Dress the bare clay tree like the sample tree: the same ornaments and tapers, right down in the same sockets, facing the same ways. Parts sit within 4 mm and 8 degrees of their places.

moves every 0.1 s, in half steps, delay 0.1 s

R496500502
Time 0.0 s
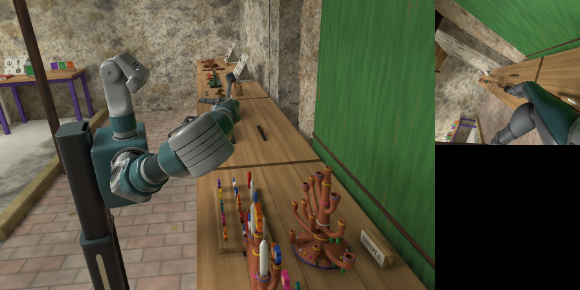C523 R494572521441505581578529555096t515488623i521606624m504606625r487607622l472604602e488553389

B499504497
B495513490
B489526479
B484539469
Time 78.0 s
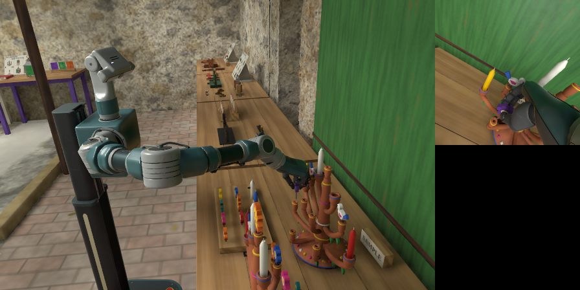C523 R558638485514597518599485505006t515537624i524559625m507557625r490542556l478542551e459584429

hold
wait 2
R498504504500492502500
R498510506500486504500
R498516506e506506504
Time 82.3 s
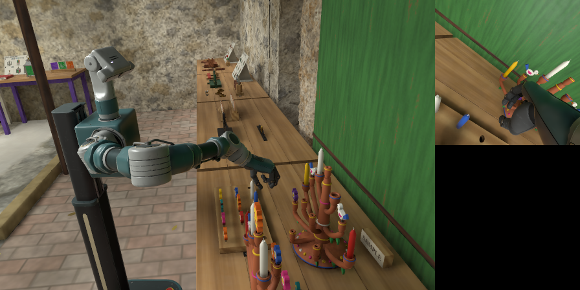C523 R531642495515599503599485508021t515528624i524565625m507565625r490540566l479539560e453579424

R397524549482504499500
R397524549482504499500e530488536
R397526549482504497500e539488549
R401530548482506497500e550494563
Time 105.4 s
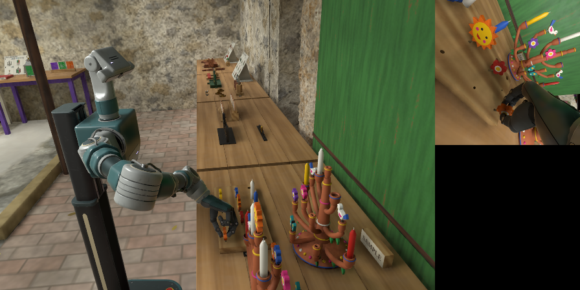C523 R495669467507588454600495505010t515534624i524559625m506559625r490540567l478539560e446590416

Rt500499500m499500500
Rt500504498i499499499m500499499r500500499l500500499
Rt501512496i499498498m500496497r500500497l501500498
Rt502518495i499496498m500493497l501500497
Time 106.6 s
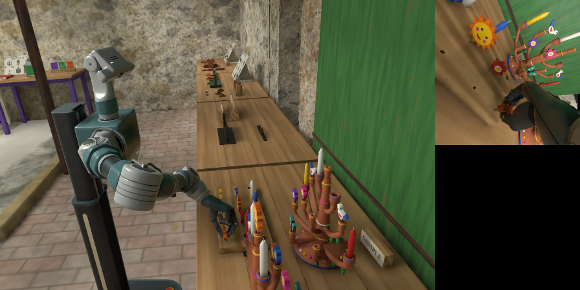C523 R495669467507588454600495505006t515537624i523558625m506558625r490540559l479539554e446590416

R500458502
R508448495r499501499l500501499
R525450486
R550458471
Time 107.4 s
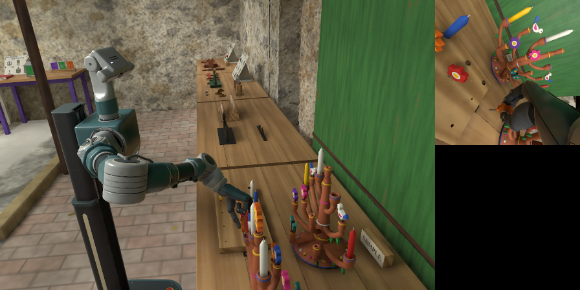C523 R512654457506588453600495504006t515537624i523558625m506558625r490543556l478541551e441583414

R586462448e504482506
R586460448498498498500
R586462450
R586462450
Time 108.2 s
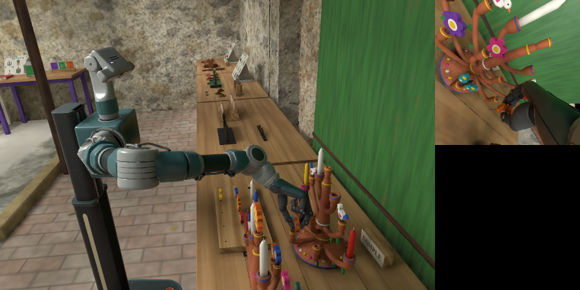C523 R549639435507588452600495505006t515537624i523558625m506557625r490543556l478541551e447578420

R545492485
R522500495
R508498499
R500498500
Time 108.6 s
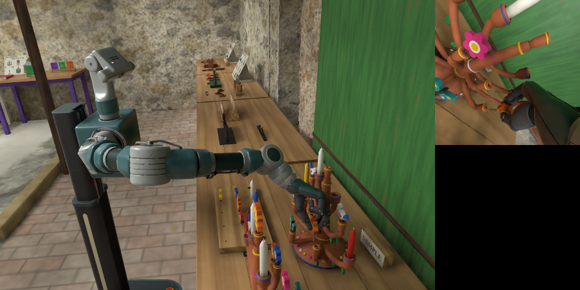C523 R558638431507587452600495505006t515537624i523558625m506557625r490543556l478541551e453579424

hold
hold
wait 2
R506504506498496504500
R514512507496492506500
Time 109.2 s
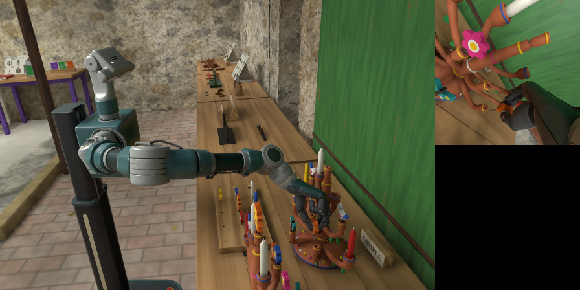C523 R558638431507587452600495505006t515537624i523558625m506557625r490543556l478541551e453579424

R512520507496492504500
R504522502
R498520502
R496518502500500500500
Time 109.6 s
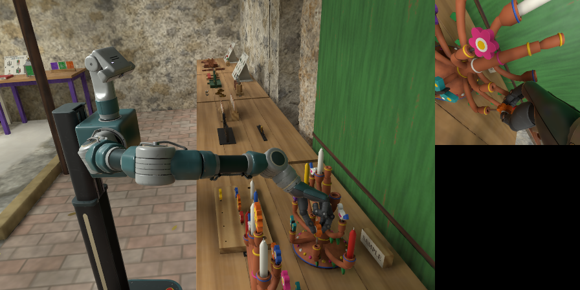C523 R561642431507587450599498510006t515537624i523558625m506557625r490543556l478541551e456581426

R498512502
hold
R498498504
hold
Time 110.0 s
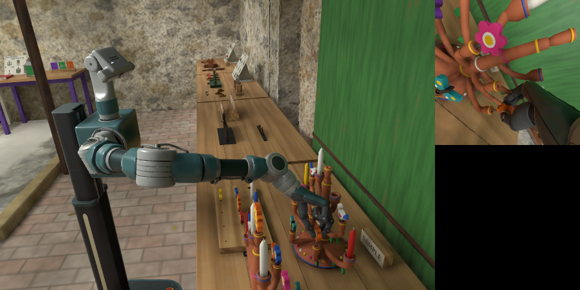C523 R561644431507587450599498510006t515537624i523558625m506557625r490543556l478541551e456582426

hold
R498504502
R498510502
R498514502t500514495m500493497l500501500
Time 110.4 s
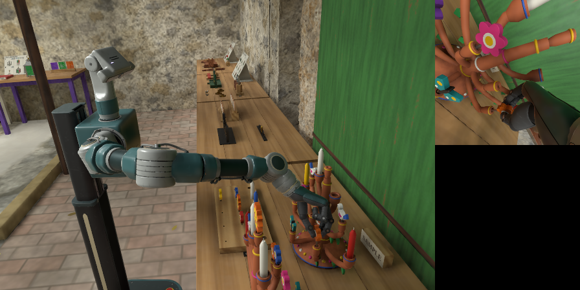C523 R560645431507587450599498510006t515537624i523558625m506557625r490543556l478541551e456582426

R498514502t500510496i499494498m500495498
Rt500504499i500498499m500498499l501500500
Rt501500500i500501500m500501500l500499500
Rt500499500i500502500
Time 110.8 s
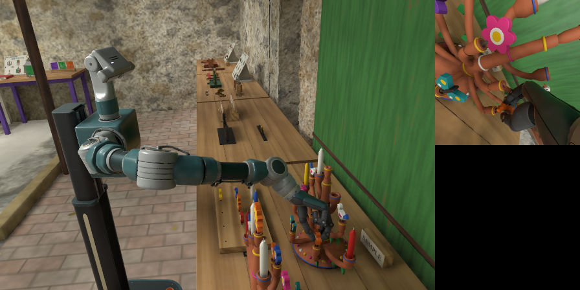C523 R561648431507587450600498510007t514536624i523558625m506558625r490543556l478542551e457584426

Rt500499500i500502500m500502500
Rt500498500i500502500m500502500
Rt500495500i500504500m500505500r500499501l501500501
Rr500500503
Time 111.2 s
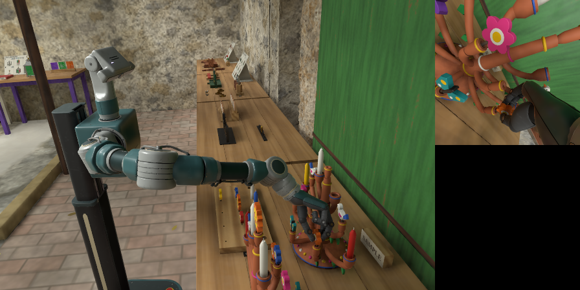C523 R560647431507587450599498510011t515534624i523560625m506560625r490543556l477541551e457584426

Rr500499504l501499505
Ri500501500r500497504l500499504
Rr500498505l501498504
Rr500500504l501498503
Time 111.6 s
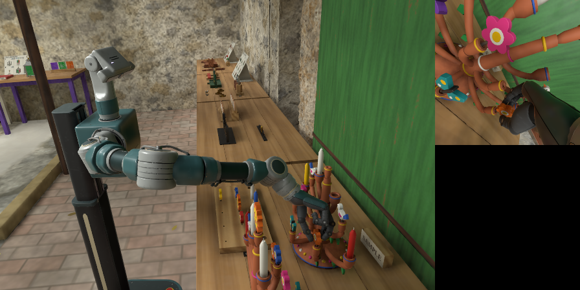C523 R561647431507587450599498510020t515530624i523564625m506564625r490541560l478540555e457584426

Rr500501503l501499503
Rr500500502
Rr500500502
R496496504l500501501
R495480514r500500501
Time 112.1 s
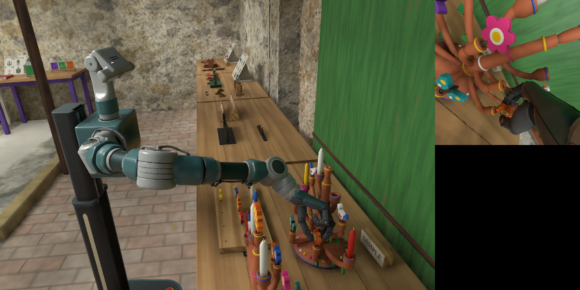C523 R560647431507587450600498510020t515529624i523564625m506564625r490541565l479538559e457584426

R491462521t500499500i500501500m500501500e502478506
R480454527
R466460526m500501500
R444480532
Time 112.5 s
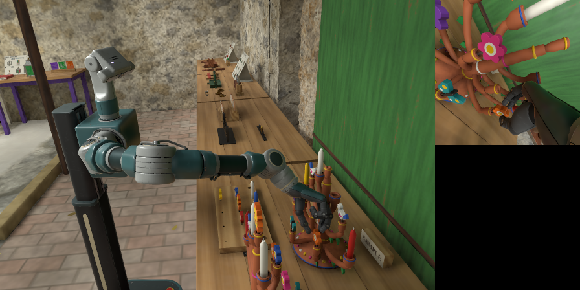C523 R559642434507586450599498510021t515529624i523565625m506565625r490541566l479539560e456579426

R427496545500502498500
R425506569502502496500
R436510592502502496500
R445512605502502496500
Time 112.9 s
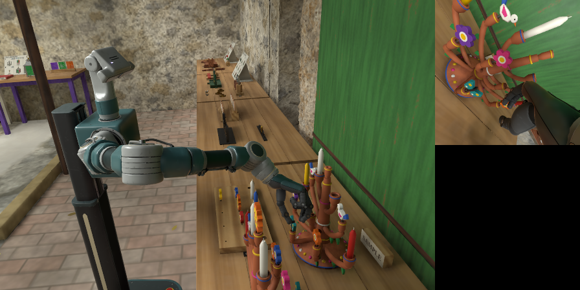C523 R546639443508587451599495509022t515528624i523565625m506565625r490541566l479539560e449577422

R449512607500502496500
R447512605500500496500
R447512605502500496500e532492534
R447510605502502496500e537490543
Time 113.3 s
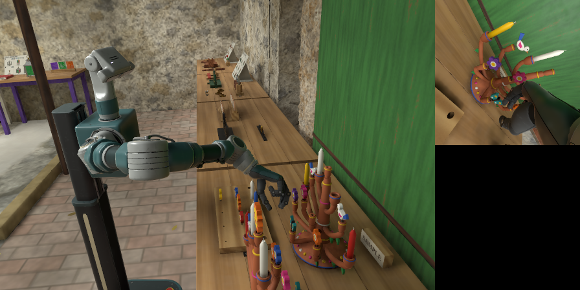C523 R535642465511587451599492508022t515528624i523565625m506565625r490541566l479539560e453576426

R447510605502502496500e543492551
R447512605502502496500
R449510605502502494500
R449512605
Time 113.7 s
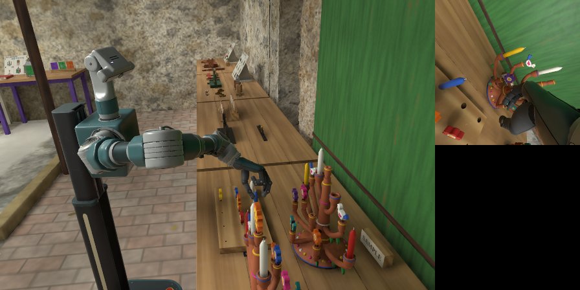C523 R524644486514587453599488507022t515528624i523565625m506565625r490541566l479539560e462574436

R449512603500500496500
R447518601500502494500
R450522591502502494500
R464530562
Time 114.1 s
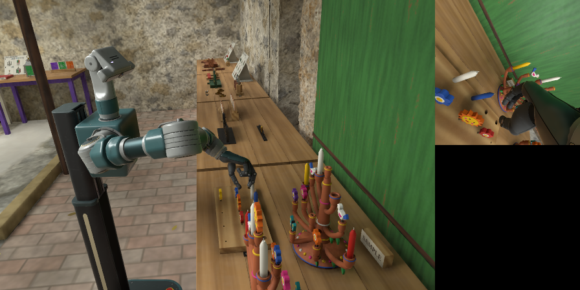C523 R514647507517587453599484506022t515528624i523565625m506565625r490541566l479539560e472575452

R480532529
R489524507500500500500
R494512504
hold
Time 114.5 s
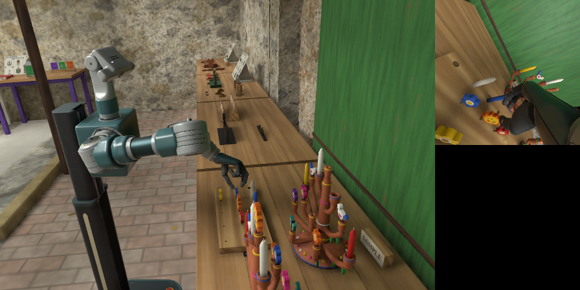C523 R509653515518587454598483505022t515528624i523565625m506565625r490541566l479539560e476579461

hold
hold
R501516492
R501532480
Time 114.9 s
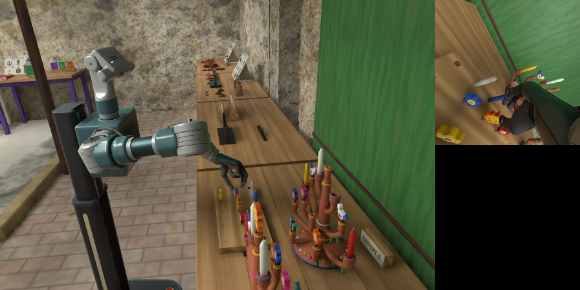C523 R509654516518587454598483505022t515528624i523565625m506565625r490541566l479539560e476580461

R500542476
R499540478t500502500i500498500m500498500
R499538482t501505499
R499530486t500501500
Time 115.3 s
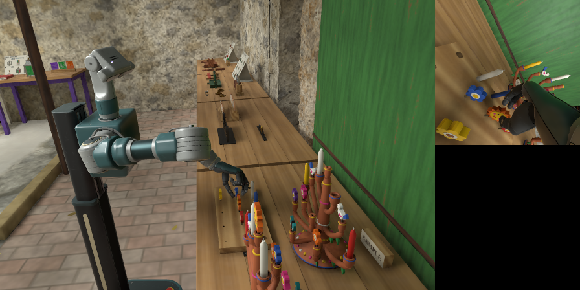C523 R509661511518587454598483506021t515529624i523565625m506565625r490541566l479539560e476584458

R499516492
R498506498
hold
Rt500502500i500498500m500498500
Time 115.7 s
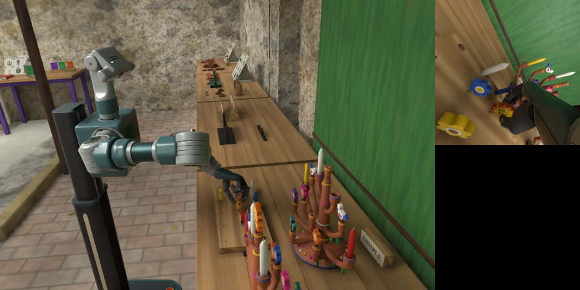C523 R509666509518587454598483505018t515530624i523563625m506563625r490541566l479539560e476586457

Rt500504500i500496500m500495500
Rt500504500i500496500
Rt500504500i500495500m500495500
Rt500504500i500495500m500495500
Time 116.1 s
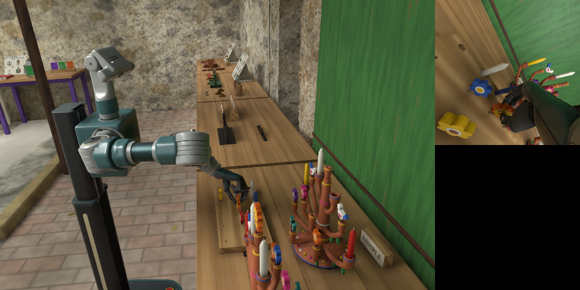C523 R509665509518587454598483505010t515534624i523559625m506559625r490541566l479539560e476586457

Rt500502500i500495500m500495500
Ri500499500m500499500
Rt501508497i500498498m500498498r500500499l500500499
Rt502514495i499495498m500495497r500500497l500500497
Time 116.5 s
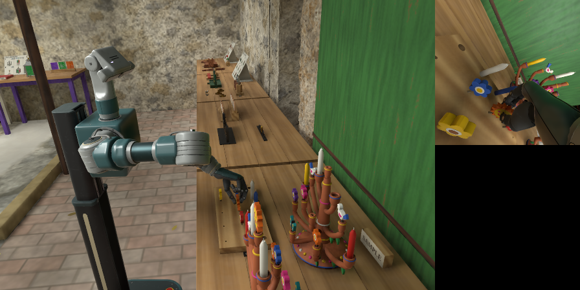C523 R509665509518587454598483505008t515534625i524556626m506557626r490541566l479539560e476586457

Rt502517494i498493497m499492496l501500497
Rt501515495r500500497
Ri498492497r500500497l501501498
Rl501500498
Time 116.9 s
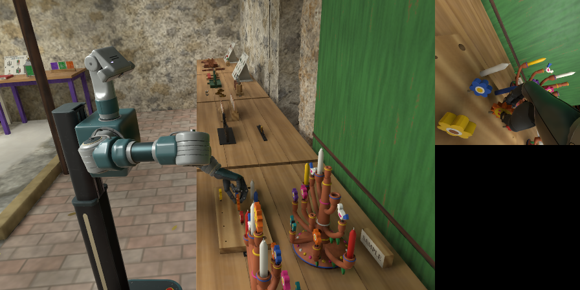C523 R509666509518587454598483505005t515536624i523556625m506556625r490541562l479539556e476586457

Rr500500497l500500498
Rl500500498
R498496502r500501497l500500498
R498478502
R500456502r500501498l500501498
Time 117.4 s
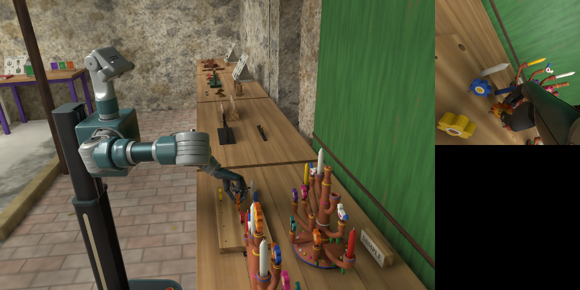C523 R509665509518587454598483505005t515536624i523556625m506556625r490541558l479540553e476586457

R506444494
R515440485
R530434470r499501499l500501499
R545426457
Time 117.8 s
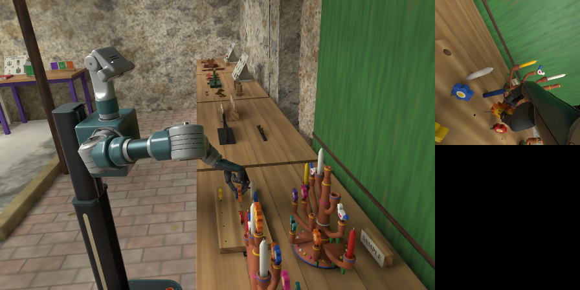C523 R512654506518587454598483506005t515536624i523556625m506556625r490542557l479541551e474579454

R554420447
R556420446
R556420448498500500500
R556418448
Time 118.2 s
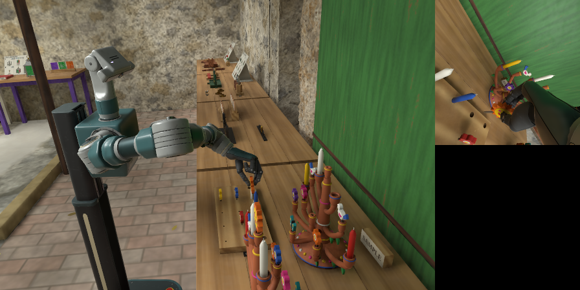C523 R523638495517587454598483505005t515536624i523556625m506556625r490542556l478542551e466571443

R556418448
R556420448500502500500
R554420447
R554420447498500500500
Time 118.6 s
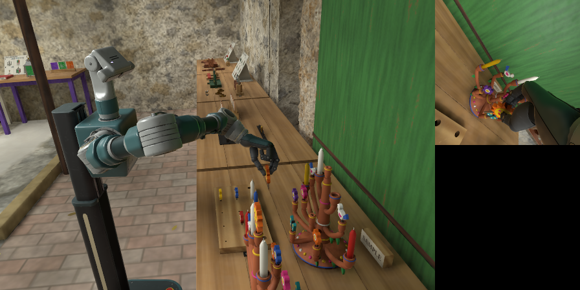C523 R535621484517587453599484505005t515536624i523556625m506556625r490542556l478542551e459566437

R554420445
R556420448
R556420448500500500500
R555418450
